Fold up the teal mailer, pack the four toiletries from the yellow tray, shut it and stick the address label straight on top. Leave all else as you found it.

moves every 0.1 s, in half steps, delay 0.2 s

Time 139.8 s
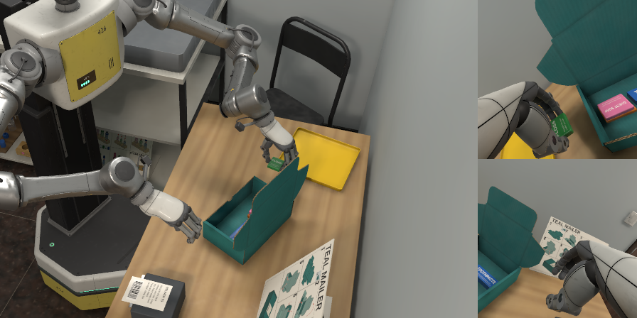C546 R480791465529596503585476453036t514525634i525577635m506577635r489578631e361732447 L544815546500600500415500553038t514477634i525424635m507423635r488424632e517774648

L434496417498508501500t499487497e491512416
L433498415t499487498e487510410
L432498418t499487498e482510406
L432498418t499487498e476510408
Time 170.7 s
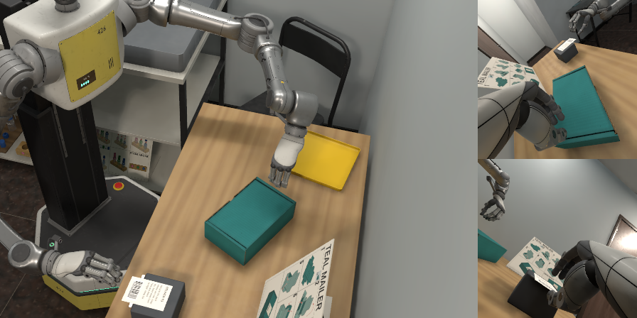C546 R432822446579557480555418486035t515526634i525577635m506577635r488578631e316815516 L545806527502600506537493593016t516465634i525433635m506433635r489433631e525747627

L501500502
hold
hold
R518508495m500499500r500499500
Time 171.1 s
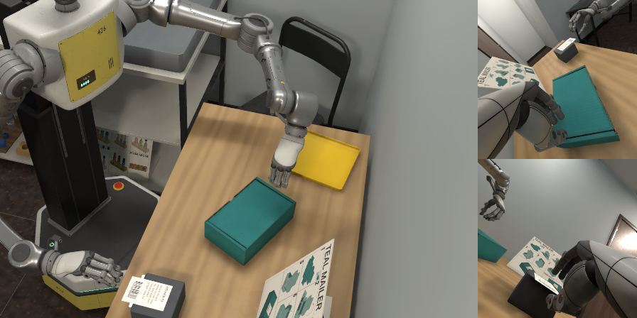C546 R432822446579557480556418486037t514524634i525577635m506577635r488578631e316815516 L546806527502600506537493593017t516466634i525433635m506433635r489433631e525748627

R535516488t501504500i500496500m500496500r500496500
R540516487r500495500
R535512491m500496500r500495500
R529506493t500503500i500496500m500496500r500496500
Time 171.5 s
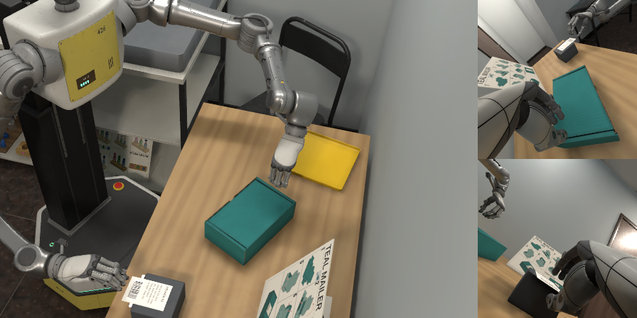C546 R438825444579557480555418486031t515527634i525574635m506574635r488574631e322817513 L546807527502600506537493593017t516466634i525433635m506433635r489433631e525748627

R524500496m500496500r500496500
R518498498t500503500i500496500m500496500r500496500
R512498499t500503500i500496500m500497500
R504498499t500503500
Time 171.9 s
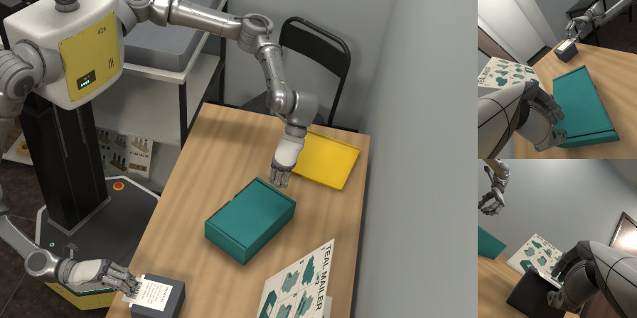C546 R444826442579557480555418486024t515530634i525570635m506569635r488569631e327818511 L546806527502600506537493593017t516466634i525433635m506433635r489433631e525748627

Rt500503500m500499500
Rt500503500i500499500m500499500
R499498503t500499500r500499500
Rt500502500i500497500m500497500r500497500
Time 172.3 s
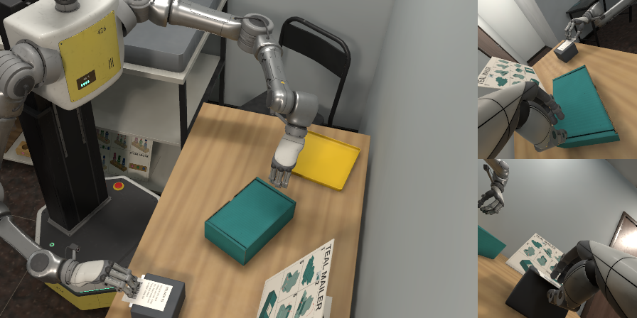C546 R445826442579557480556418486017t516534634i525567635m506567635r489568631e327818511 L546806527502600506537493593017t516466634i525433635m506433635r489433631e525748627

Rt500501500i500499500m501500500 L499498503
Rt501508498i500497499m500499499
Rt500501500i500499500m500499500
Ri500501500m499500500
Rt500504499i500498499m500499500
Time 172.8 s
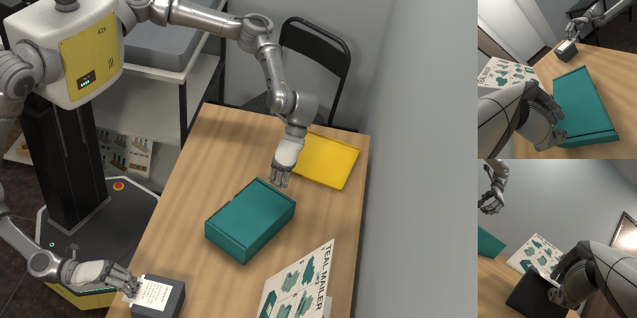C546 R445826442579557480556418486012t517538633i525564635m507566635r489565631e327818511 L546806527502600506537493593017t516466634i525433635m506433635r489433631e525748627

Rt500500501i500500501m500499501
Rt500502500i500499500m500499500
Rt500507498i499496499m500498499
Rt500500501i500499500m500498500r500498500
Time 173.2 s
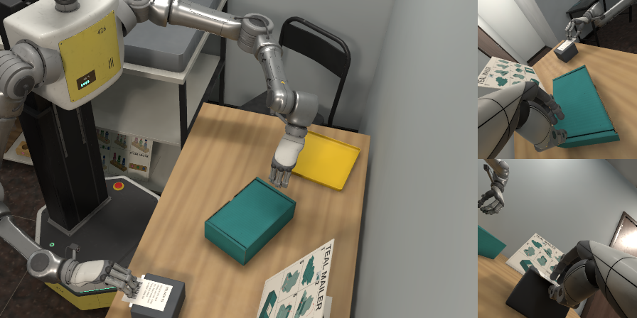C546 R445826442579557480556418486011t516538634i525564635m506565635r489565631e327818511 L546806527502600506537493593017t516466634i525433635m506433635r489433631e525748627

Rt499499500i500501500m500500501r500497500
Rt500502500i500499500m500499500r500495500
Rt501512496i499493498m500496498r500499500
Rt501515495i499491498m500495498
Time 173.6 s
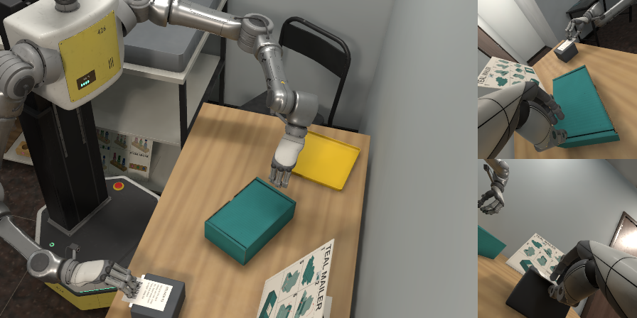C546 R445826442579557480556418486007t517540634i524563635m506563635r489562631e327818511 L546806527502600506537493593017t516466634i525433635m506433635r489433631e525748627

Rt499496502i501502501m500501501r500501500
Rt499500500i500499499m500499500r500497500
Rt500507498i499495498m500497499
Rt501512495i499494497
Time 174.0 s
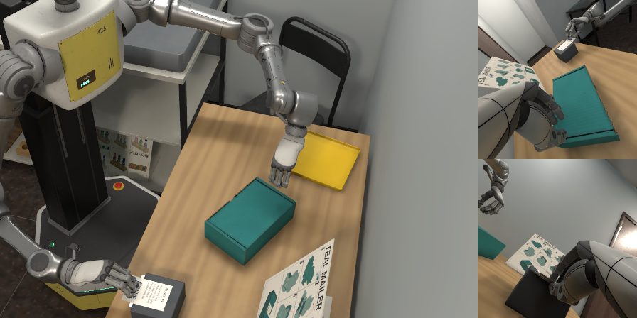C546 R445826442579557480555418486003t517543633i525562635m506562635r489562631e327818511 L546806527502600506537493593017t516466634i525433635m506433635r489433631e525748627

Rt501512495i499494498m500496498r500498499
Rt500511496i499493498m500495498r500497499
Rt500510497
Rt500510496
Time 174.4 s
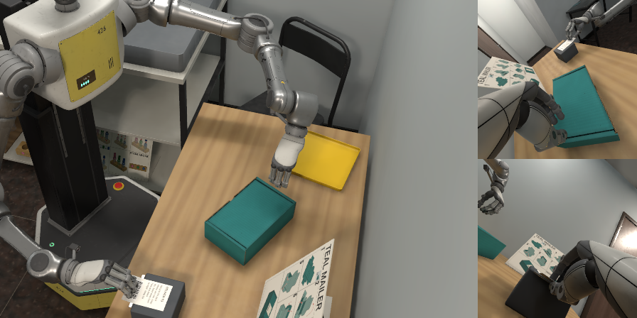C546 R445826442579557479555418486000t518546632i524561634m507562635r488560631e327818511 L546806527502600506537493593017t516466634i525433635m506433635r489433631e525748627

R501500502t500510496i499493497m499495498
Rt500510496i499492497r500497499
Rt500510496
Rt500511496
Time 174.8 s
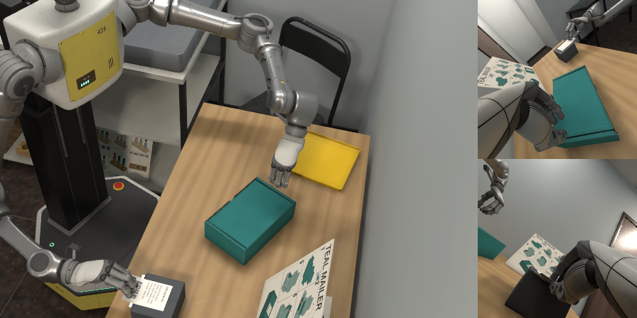C546 R445826442580557480555418486000t518545632i524560634m506561635r488559631e327818511 L546806527502600506537493593017t516466634i525433635m506433635r489433631e525748627

R498498501t500511496
R498484501t500511496
R499468503t500510496
R497454502t499510496r500497499
R495444503t499510496m500497499
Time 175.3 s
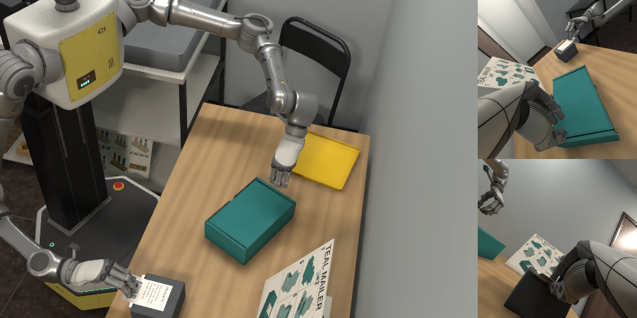C546 R445824442579557480555418486000t518546632i524559634m506560634r488558631e326816509 L546807527502600506537493593017t516466634i525433635m506433635r489433631e525748627

R495434503t499509497
R498426504t499509497
R503420508t499509497
R511422517500502500500t499509497m500496499
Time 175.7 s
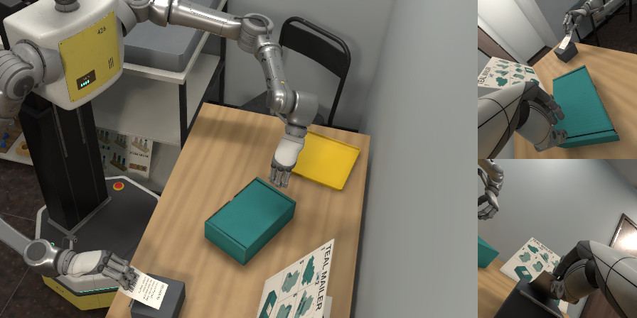C546 R444811442579558480556418486000t518547632i524559634m506560635r488556630e320810501 L546806527502600506537493593017t516466634i525433635m506433635r489433631e525748627

R537438533500508500500t499509496m500496498
R564458551499512498500t498509496i499493497
R579476562499514498500t498509496i499492497m500496498
R585490568500516500500t498509497e563500457
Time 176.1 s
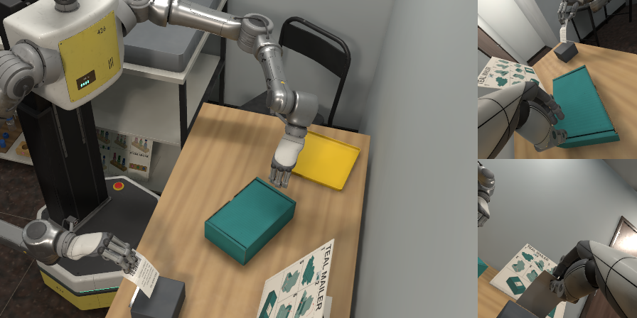C546 R448798445578558478556419484000t518547632i524559634m506560635r488556630e317803493 L546806527502600506537493593017t516466634i525433635m506433635r489433631e525748627

R589494570500516500500t498509497e578506459
R588494569499516498500t498509497e593518473
R588494569500516500500t498510496e607532490
R588494569500516500500t498510496e617540508
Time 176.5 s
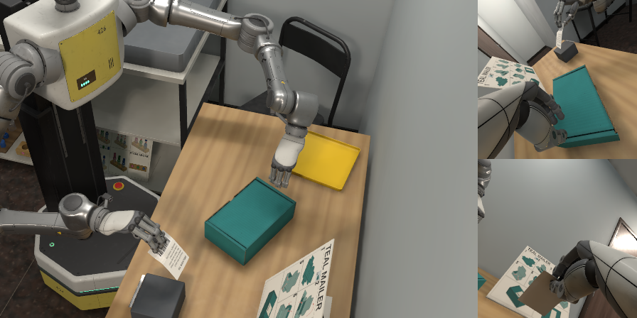C546 R468795461575557468553418477000t518547633i524559634m507560635r488556630e334804484 L546806527502600507537493593017t516466634i525433635m506433635r489433631e525747627

R588496569498514501500t498509496e621542524
R588496569498514501500t498509496e624540537
R587496567500516500500t498509496e626534547
R587496567500516500500t498509496e626528554
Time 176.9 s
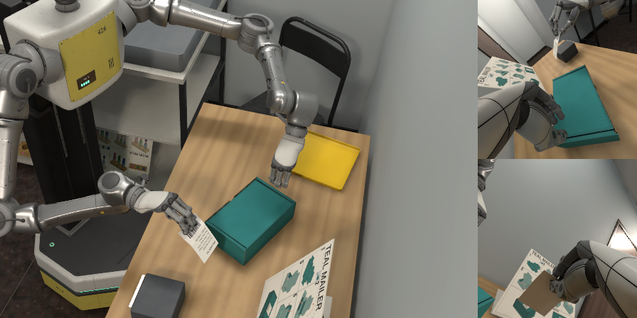C546 R487795475571557459549418471000t518547632i524559634m507560635r488556630e359813490 L546806527502600506537493593017t516466634i525433635m506433635r489433631e525747627

R587494567500516500500t498510497e621518560
R587494567500514500500t498510497e619510564
R581500566500512500500t497510497e606498556
R572506563500510500500t497510496e595480525
